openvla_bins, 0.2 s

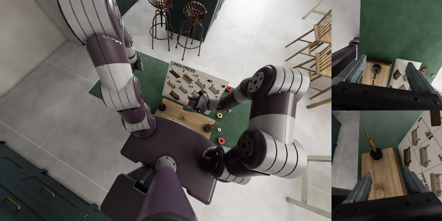R 143 -44 715, -66 -8 75, 47 -82 32, 71. L -177 -215 670, 0 36 93, 44 -84 32, 92. Base. Camera 856, 0 -36 -93

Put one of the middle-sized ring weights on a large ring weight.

158 128 111 128 132 139 194 128 128 128 128 128 128 249 128 128 128
